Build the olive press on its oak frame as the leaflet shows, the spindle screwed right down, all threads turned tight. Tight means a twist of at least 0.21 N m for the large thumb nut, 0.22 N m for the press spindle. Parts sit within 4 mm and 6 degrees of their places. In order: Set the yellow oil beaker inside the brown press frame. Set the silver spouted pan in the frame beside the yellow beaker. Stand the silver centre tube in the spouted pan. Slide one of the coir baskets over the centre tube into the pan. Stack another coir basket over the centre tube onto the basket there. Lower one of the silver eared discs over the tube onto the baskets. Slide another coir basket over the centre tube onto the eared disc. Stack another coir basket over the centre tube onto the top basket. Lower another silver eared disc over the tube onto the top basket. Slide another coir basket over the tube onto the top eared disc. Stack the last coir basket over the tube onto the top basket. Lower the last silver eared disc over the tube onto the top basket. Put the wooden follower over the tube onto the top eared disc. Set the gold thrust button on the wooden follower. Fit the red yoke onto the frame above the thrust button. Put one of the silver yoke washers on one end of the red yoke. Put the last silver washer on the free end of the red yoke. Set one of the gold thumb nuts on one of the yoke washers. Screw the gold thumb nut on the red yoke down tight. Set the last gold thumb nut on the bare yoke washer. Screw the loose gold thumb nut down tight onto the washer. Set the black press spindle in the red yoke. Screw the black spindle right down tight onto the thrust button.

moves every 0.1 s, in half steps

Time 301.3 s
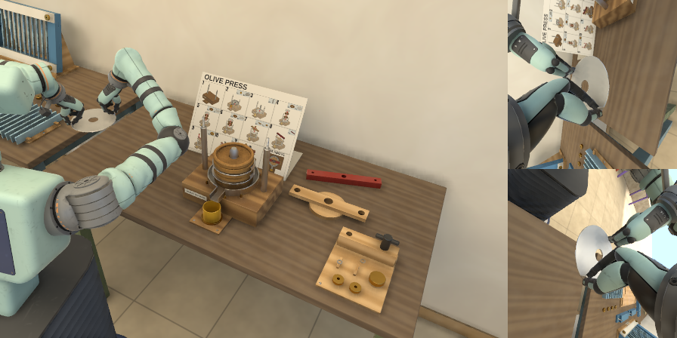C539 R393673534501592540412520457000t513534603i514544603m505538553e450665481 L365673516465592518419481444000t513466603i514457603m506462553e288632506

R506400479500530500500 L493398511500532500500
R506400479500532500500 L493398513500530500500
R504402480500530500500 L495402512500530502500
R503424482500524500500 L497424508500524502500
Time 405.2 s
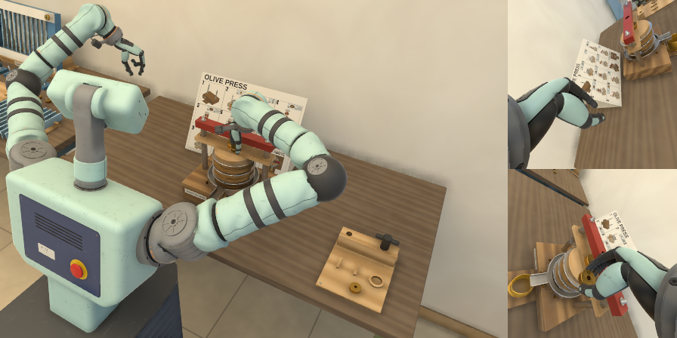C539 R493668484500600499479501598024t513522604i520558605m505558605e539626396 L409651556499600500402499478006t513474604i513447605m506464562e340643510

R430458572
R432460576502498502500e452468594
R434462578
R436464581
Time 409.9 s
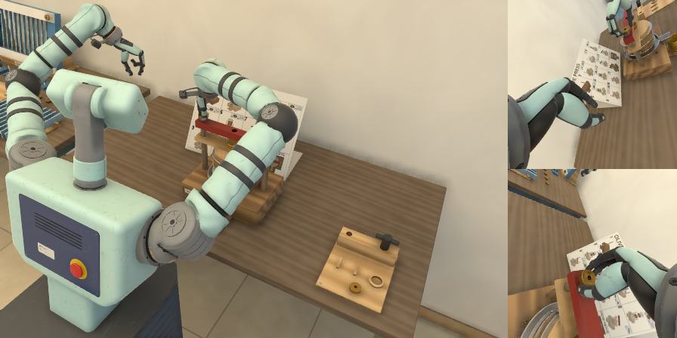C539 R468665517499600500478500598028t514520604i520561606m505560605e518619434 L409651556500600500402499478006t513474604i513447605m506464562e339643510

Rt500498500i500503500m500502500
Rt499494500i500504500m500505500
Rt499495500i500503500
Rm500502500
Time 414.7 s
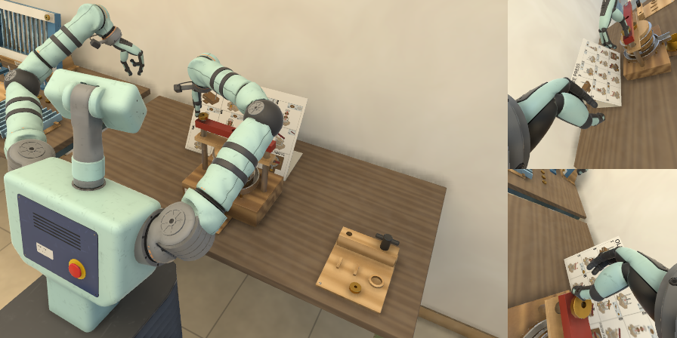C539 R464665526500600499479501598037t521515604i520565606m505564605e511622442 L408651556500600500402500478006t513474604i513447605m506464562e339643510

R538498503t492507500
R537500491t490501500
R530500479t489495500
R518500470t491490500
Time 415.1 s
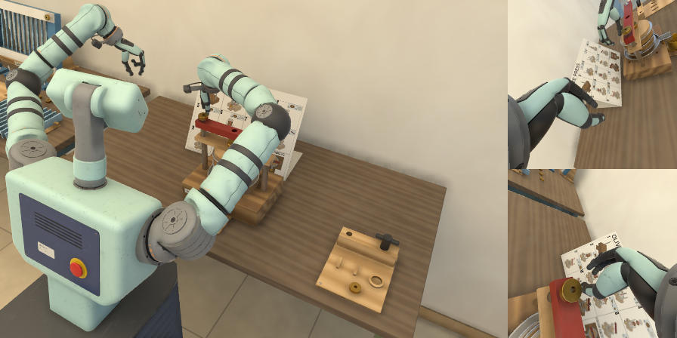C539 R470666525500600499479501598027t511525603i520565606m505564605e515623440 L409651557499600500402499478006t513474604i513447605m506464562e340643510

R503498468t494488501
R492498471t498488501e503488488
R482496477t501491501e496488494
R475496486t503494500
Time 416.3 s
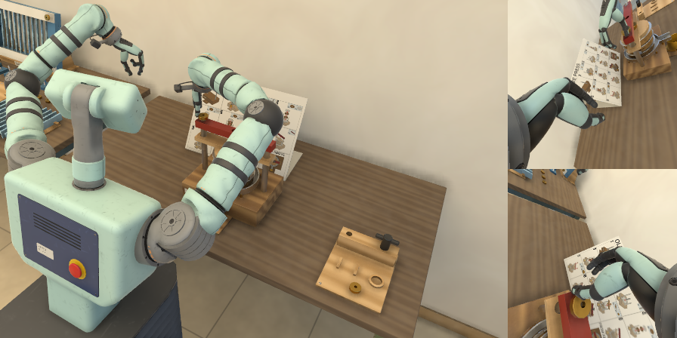C539 R464665526500600499479501598036t522516605i520565606m505564605e511622442 L408651556500600500402500478006t513474604i513447605m506464562e340643510

R536500503t493506499
R535500491t491500500
R528500480t489494501
R518500472t490490501
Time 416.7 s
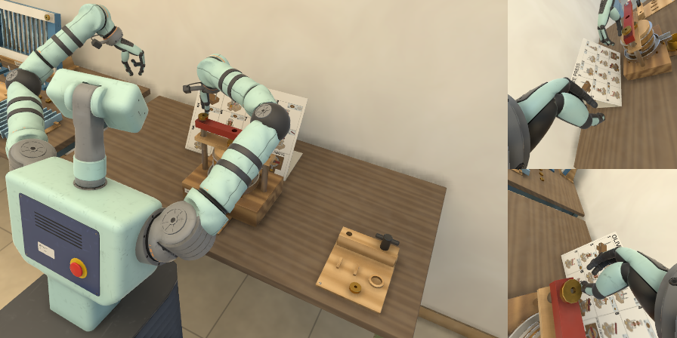C539 R470666525500600499479501598026t512526603i520565606m505564605e515623440 L409651557499600500402499478006t513474604i513447605m506464562e340643510

R505500467t493486502
R491498469t498486501
R482496475t501488501
R482494479t504491501
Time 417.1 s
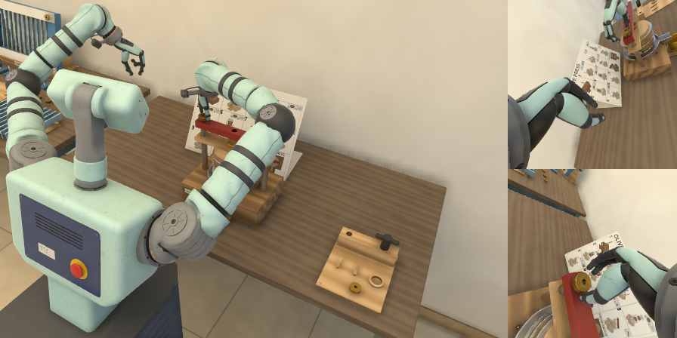C539 R468666520500600500478500598041t507511604i520565606m505564605e517621437 L409651556499600500402499478006t513474604i513447605m506464562e339643510

R494494476t506496501
R504496480t504502500
Rt503505500
Rt502505500
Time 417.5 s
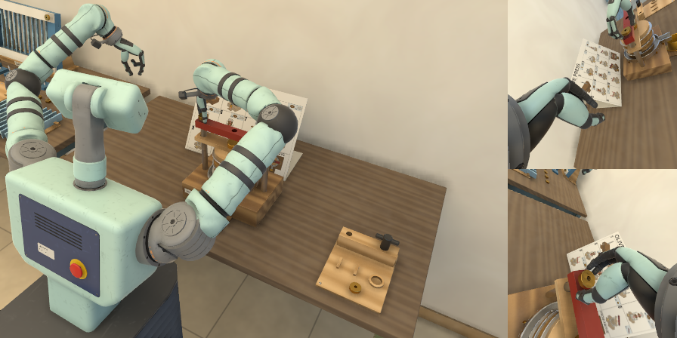C539 R468665517500600500478500598040t512512605i520565606m505564605e518620435 L409651556499600500402499478006t513474604i513447605m506464562e339643510

hold
hold
hold
hold
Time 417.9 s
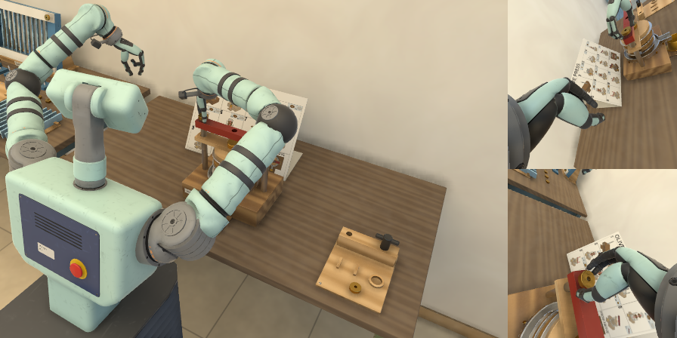C539 R468666517500600499478501598039t513513605i520565606m505564605e518620435 L409651556500600500402499478006t513474604i513447605m506464562e339643510

R498498506
R493498517502500500500
R485498513
R476498506
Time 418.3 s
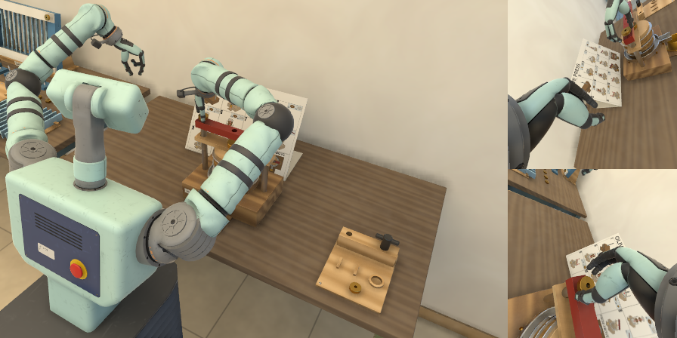C539 R466666520500600500478500598043t512509605i520565606m505564605e516620437 L409651556499600500402499478006t513474604i513447605m506464562e339643510

R477496510t500506500
R481496518
R492498523t500509499e482508520
R504498524t499510499e485508517
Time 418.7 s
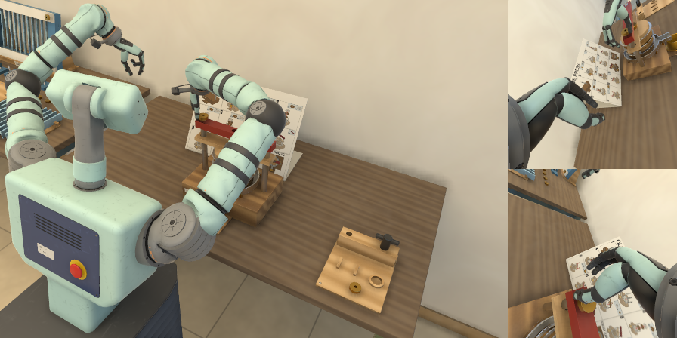C539 R462666524500600500478500598041t516511605i520565606m505564605e512621441 L408651556499600500402499478006t513474604i513447605m506464562e340643510

R518498523t498510499
R527496516t496507499
R533498505t494504499
R534498495t492499500
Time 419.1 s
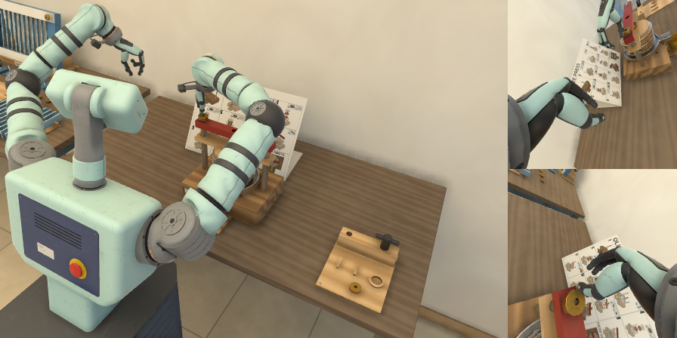C539 R467666527500600500479500598029t516523603i520565606m505564605e512622442 L409651557500600500402499478006t513474604i513447605m506464562e340643511

R529498484t493495500
R520498476t494492501
R510498471t497490501
R497498468t499489502
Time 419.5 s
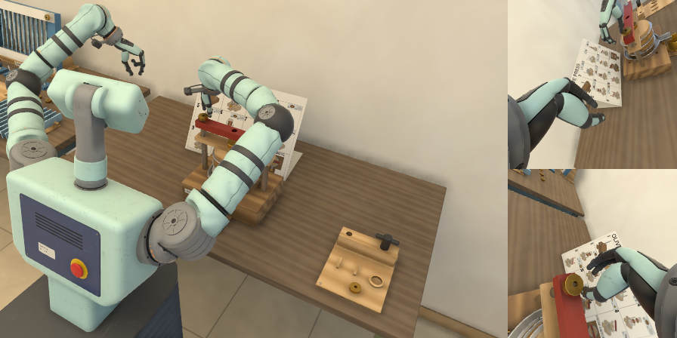C539 R471666523500600500478500598033t507519603i520565606m505564605e516622438 L409651556499600500402499478006t513474604i513447605m506464562e339643510

R486498473t502489501
R476496480t504492501
R473496488t505496501
R472498498t507500501
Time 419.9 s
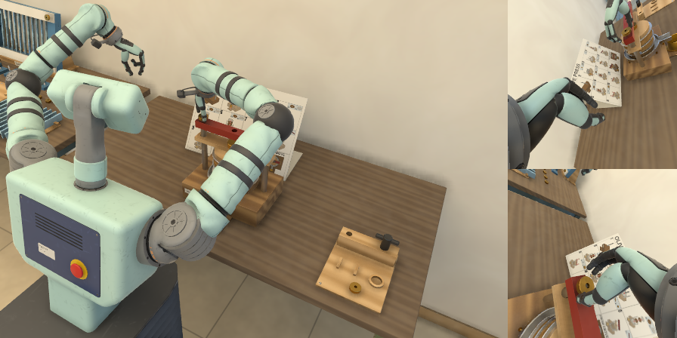C539 R466666520500600500478500598045t510508605i520565606m505564605e516620437 L409651556499600500402499478006t513474604i513447605m506464562e339643510

R475498510t506503500
R481498518t505505500
R494498521t502507500
R506498522t500507500
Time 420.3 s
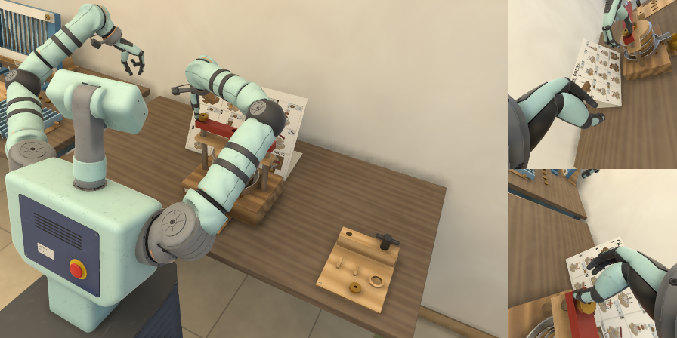C539 R462666524500600500478500598042t517511605i520565606m505564605e512621441 L408651556500600500402500478006t513474604i513447605m506464562e339643510

R518498519t498507500
R525498514t496505499
R533498505t493504499
R536498497t491500500
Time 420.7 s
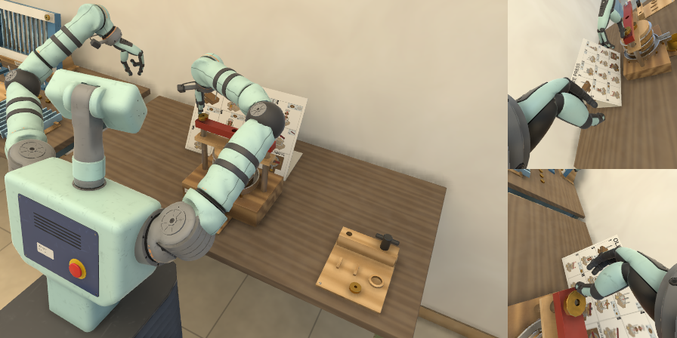C539 R467666527500600500479500598030t519522603i520565606m505564605e512623442 L408651557500600500402500478006t513474604i513447605m506464562e340643510

R533500485t489495500e517500487
R524500474t491491501
R509498467t494489501
R497498468t497488501
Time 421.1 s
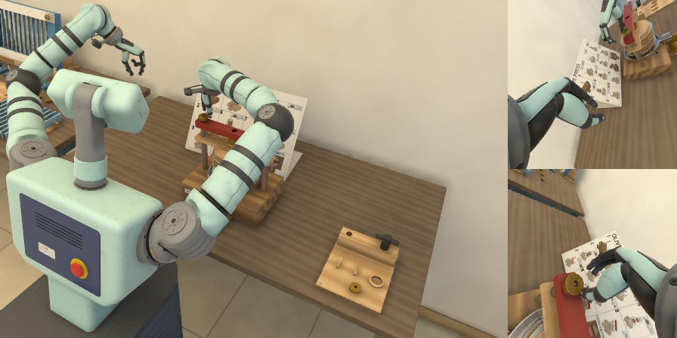C539 R471666523500600500478500598036t508516604i520565606m505564605e516622438 L409651556499600500402499478006t513474604i513447605m506464562e339643510

R486498473t500491501
R476498480t502494501
R473498490t504497501
R474498500t505500500
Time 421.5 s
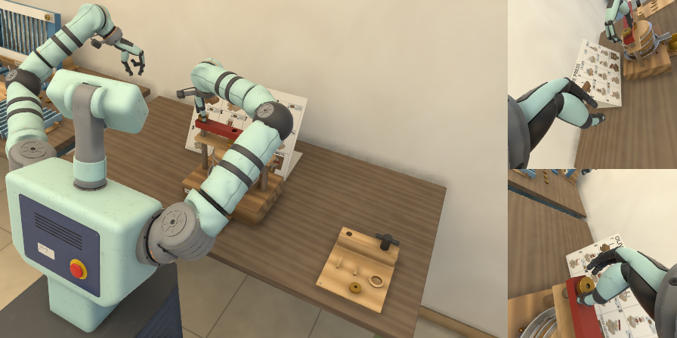C539 R466666520500600500478500598045t509507605i520565606m505564605e516620437 L409651556499600500402499478006t513474604i513447605m506464562e339643510

R477496510t505503500
R483496515t504505500
R494498521t503509500
R504498524t501509500
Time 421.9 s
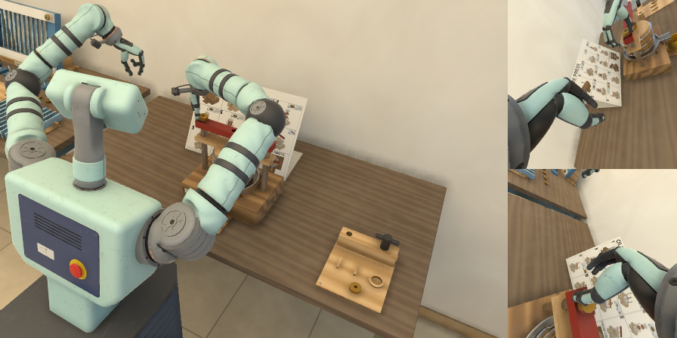C539 R462666524500600500478500598046t516506605i520565606m505564605e512621441 L408651556500600500402500478006t513474604i513447605m506464562e339643510

R516498521t499511499
R525498516t496513499
R535500507t493511499
R540500501t488511499
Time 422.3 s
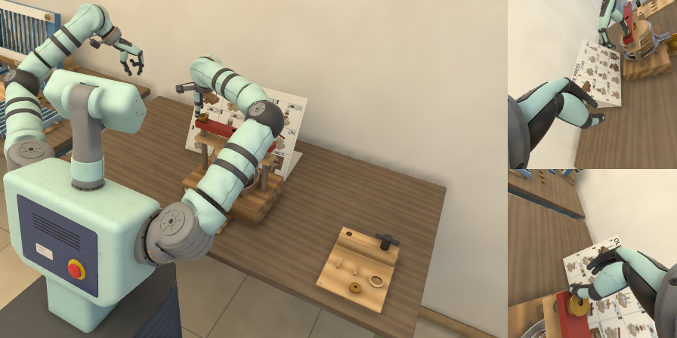C539 R465666526500600500479500598037t528515604i520565606m505564605e512623442 L408651556500600500402500478006t513474604i513447605m506464562e340643510

R539500491
R535502481t480502500
R526504474t480495501
R515504469t475489502
